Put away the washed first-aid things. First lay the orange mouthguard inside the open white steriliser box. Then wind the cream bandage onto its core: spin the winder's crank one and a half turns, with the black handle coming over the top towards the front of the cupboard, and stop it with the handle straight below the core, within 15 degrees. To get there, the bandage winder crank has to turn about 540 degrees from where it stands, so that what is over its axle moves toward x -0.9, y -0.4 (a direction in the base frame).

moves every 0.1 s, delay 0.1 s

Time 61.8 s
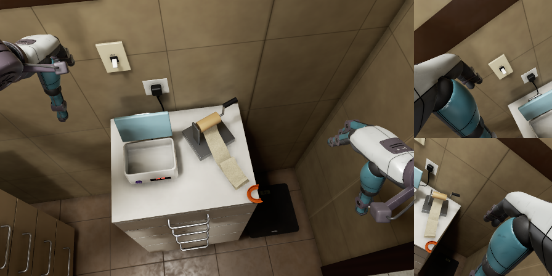C563 R570650309500600500485500599119t521486652i530630654m506630655e638660213 L421643354500600500516500401119t521514652i530370654m506370654e341647275

hold
L506505499t500497501i500503501m500504500
L515513497500501500500t500493501i500507501m500507500
L527523495500502500500t500490501i500510501m500510500
L537531494500503500500t500490500i500510500m500510500
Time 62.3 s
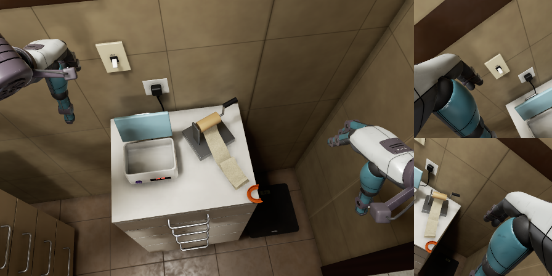C563 R570650309500600500485500599119t521486652i530630654m506630655e638660213 L425646353500600500515500401111t522508653i530377655m506375654e342648276

L543535493500503500500t500490500i500509500m500511500e511505515
L544536493500503500500t500490500i500509500m500511500e513504515
L544536492500503500500t500494500i500504500m500505500e515505517
L544536492500503499500t500495500i500503500m500505500e517506519
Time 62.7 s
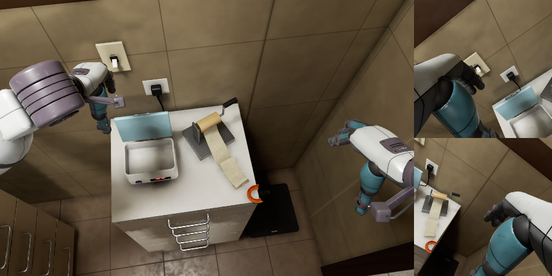C563 R570651309500600500485500599119t521486652i530630654m506630655e638660213 L442661350499600500511500401085t522495653i530389655m506389654e346650282

L543535492500503499500t499500500i500499500m500501500e518506519
L543536492500503500500t500492500i500504500m500503500e520507520
L543536492500503500500t500499500i500501500m500501500e523507521
L544535492500503499500i500499500e524507521
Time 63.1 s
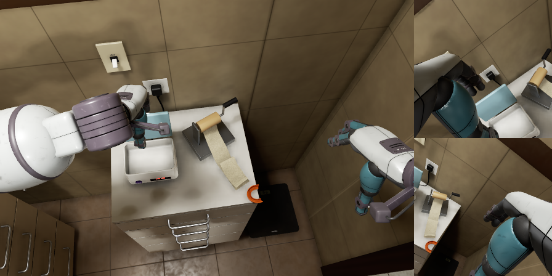C563 R570650309500600500485500599119t521486652i530630654m506630655e638660213 L460676347499600501507501400078t521490653i530391655m506392654e354653291

L543535492500503499500t500502500i500501500e526507521
L543536491500503500500e528507521
L543536491500503500500e530508521
L544535491500503499500e532510521
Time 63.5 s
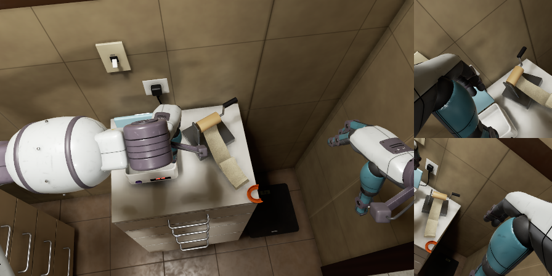C563 R570650309500600500485500599119t521486652i530630654m506630655e638660213 L479691344499600501502501400079t521491653i530392655m506392654e365655300

L543535492500503499500e533510520
L543536491500503500500e536511520
L543535491500503500500e536512519
L543535491500503499500e537512517
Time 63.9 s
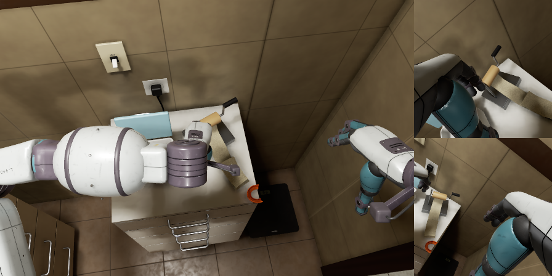C563 R570650309500600500485500599119t521486652i530630654m506630655e638660213 L497706341499600501498501400078t521491653i530392655m506392654e379659308

L543535491500503499500e538513516
L543535491501503500500e540514515
L543536491501503500500e541516514
L543535490500504499500e542515511
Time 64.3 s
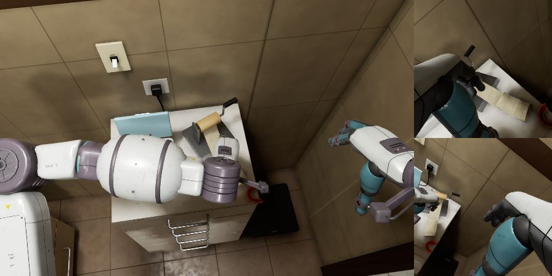C563 R570651309500600500485500599119t521486652i530630654m506630655e638660213 L515721337499600501494501400078t521491653i530392655m506392654e396665315

L539531491500503499500
L532526492501502499500
L524519494501502499500
L517514496
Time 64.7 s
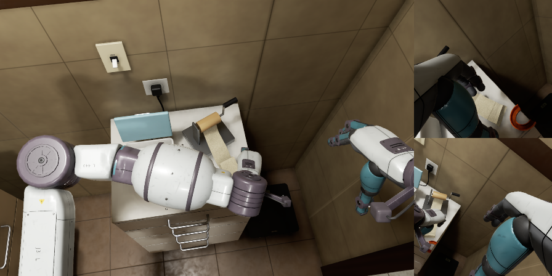C563 R570650309500600500485500599119t521486652i530630654m506630655e638660213 L530733334500600501490501400078t521491653i530392655m506392654e412670320

L509508498
L504503499
hold
hold
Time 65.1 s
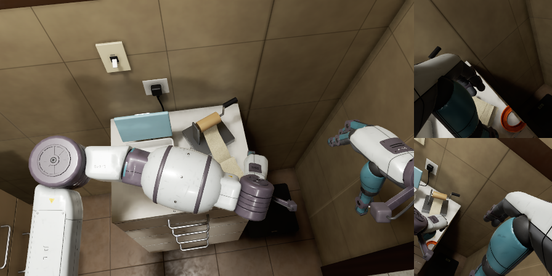C563 R570650309500600500485500599119t521486652i530630654m506630655e638660213 L534736333500600502489502401078t521491653i530392655m506392654e417673321

L500501500
L503507499
L507516498e510504501
L511525498
L514530498
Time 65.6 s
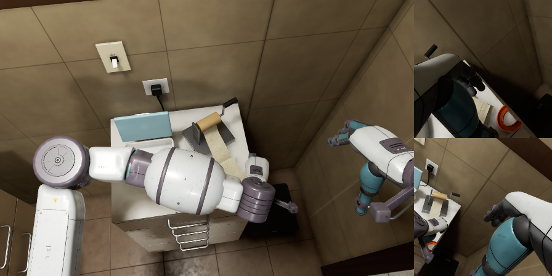C563 R570650309500600500485500599119t521486652i530630654m506630655e638660213 L536740333500600502489502401078t521491653i530392655m506392654e419674321

Re500501500 L513535498499500500500e514537507
L510534499e509545507
L505530499e505543505
L502522499e502536503
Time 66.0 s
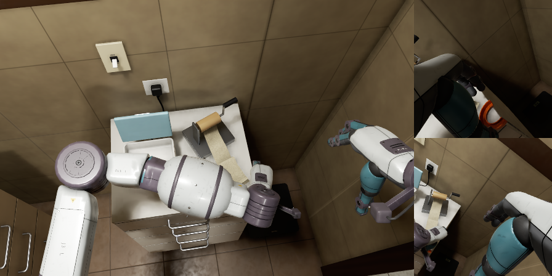C563 R570651309500600500485500599119t521486652i530630654m506630655e638660213 L541754332500600500489500401078t521491653i530392655m506392654e424687323

L500516499e501525501
L500512499e499514501
L500505501
hold
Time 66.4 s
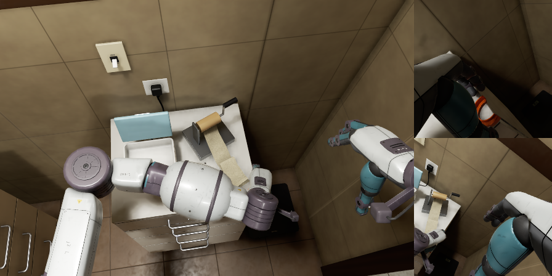C563 R570651309500600500485500599119t521486652i530630654m506630655e638660213 L541760332500600501489501401078t521491653i530392655m506392654e425698324

hold
hold
hold
L500502500
L500503500
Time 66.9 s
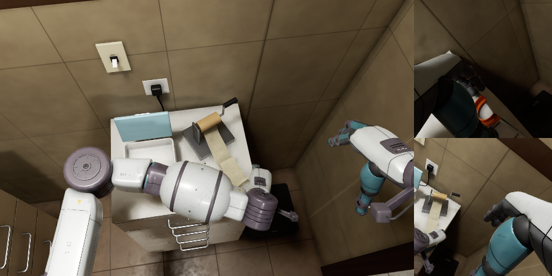C563 R570650309500600500485500599119t521486652i530630654m506630655e638660213 L541760332500600501489501401078t521491653i530392655m506392654e424698324

L500504500
L500503500
L500503500
L500500500
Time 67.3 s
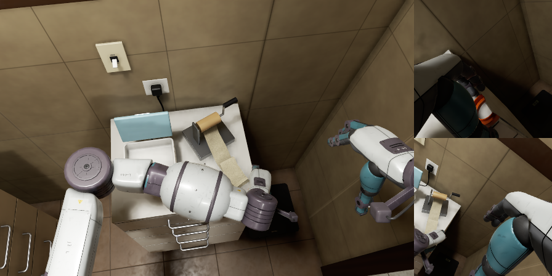C563 R570650309500600500485500599119t521486652i530630654m506630655e638660213 L541762332500600501489501401078t521491653i530392655m506392654e424699324

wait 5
Lt500498500m500502500
Lt500495500i500504500m500505500
hold
Lt500496500i500504500m500505500
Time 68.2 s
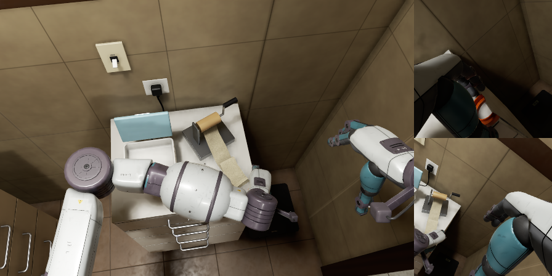C563 R570650309500600500485500599119t521486652i530630654m506630655e638660213 L541762332500600501489501401075t522490653i530393655m506394654e424699324

Lt500496500i500504500m500505500
Lt500496500i500504500m500505500
Lt500496500i500504500m500505500
Lt500496500i500505500m500505500
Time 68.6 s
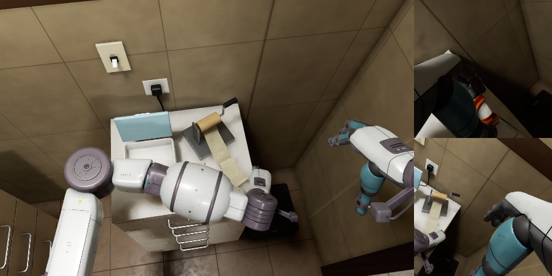C563 R570650309500600500485500599119t521486652i530630654m506630655e638660213 L541762332500600501489501401064t522484653i530399655m506401654e424699324

Lt500496500i500505500m500505500
Lt500501500i500500499m500505500
Lt499500500i500501500m499500500
Lt500495500i500503500
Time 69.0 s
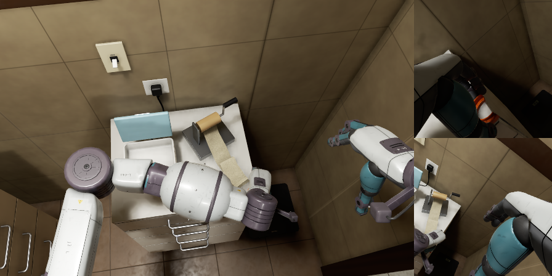C563 R570650309500600500485500599119t521486652i530630654m506630655e638660213 L541762332500600501489501401059t522483653i530402654m506406655e424699324

Lt500491499i500506499m500501499
Lt501490499i500506499m501503499
hold
Lt500491499i500506500m501505499
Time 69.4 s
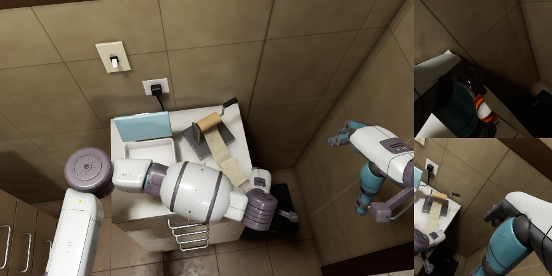C563 R570650309500600500485500599119t521486652i530630654m506630655e638660213 L541762332500600501489501401055t522480653i530405654m506405654e424699324

hold
hold
Lm500506499
L500498500
L499489500
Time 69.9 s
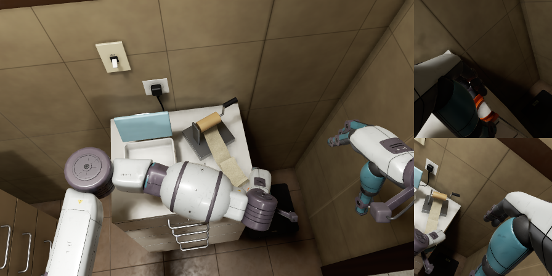C563 R570650309500600500485500599119t521486652i530630654m506630655e638660213 L541762332500600501489501401053t522480653i530407655m506405654e424699324

L497479500500501500500
L488472503500505500500
L476470506500509501500e465482499
L464471511500513500500e448484497
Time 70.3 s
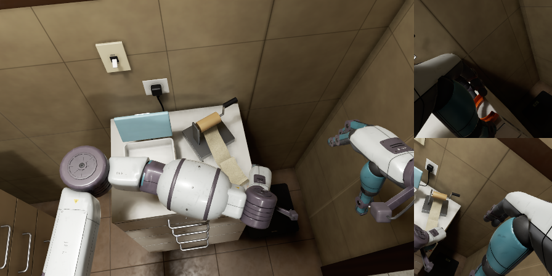C563 R570651309500600500485500599119t521486652i530630654m506630655e638660213 L539754333500600501487501401053t522480653i530407655m505406654e421696324

L456474512500516500500e439487493
L452478513499518500500e432495490
L451480514499518500500e432497486
L450485514499518500500e431502482
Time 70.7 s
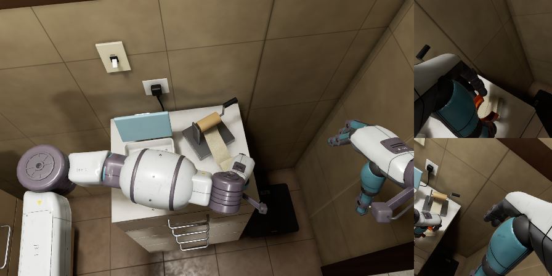C563 R570650309499600500485500599119t521486652i530630654m506630655e638660213 L522743337500600501465501406053t522480653i530407655m505406654e398690321

L450483516500518499500e435502478
L449488515500518500500e438507476
L449489516499518500500e442507474
L449488516499518500500e446506472
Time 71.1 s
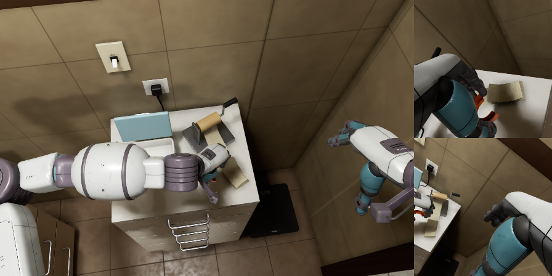C563 R570651309499600500485500599119t521486652i530630654m506630655e638660213 L501737343500600502442501419053t522480653i530407655m505406654e371691313

L449490515499518500500e450506471
L448493515500518500500
L448497515499518500500
L448500515499518500500
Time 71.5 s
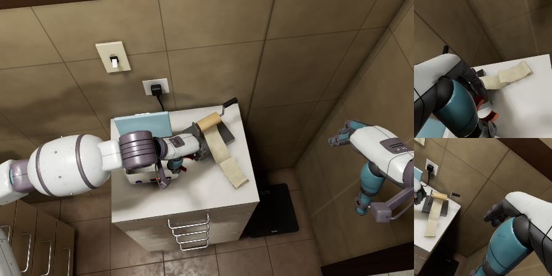C563 R570651309499600500485500599119t521486652i530630654m506630655e638660213 L480733348500600501422501437053t522480653i530407655m505406654e350694300

L449503515499517500500e471515476
L454505513500515500500e478513480
L462506510500513500500e483511484
L472506508500511501500
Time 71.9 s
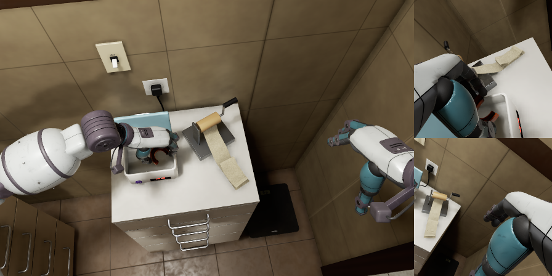C563 R570650309500600500485500599119t521486652i530630654m506630655e638660213 L459733354501600501409502458053t522480653i530407655m505406654e337701290

L480505506499508501500
L490503504
hold
L500500500t498491499i499503499m502506499
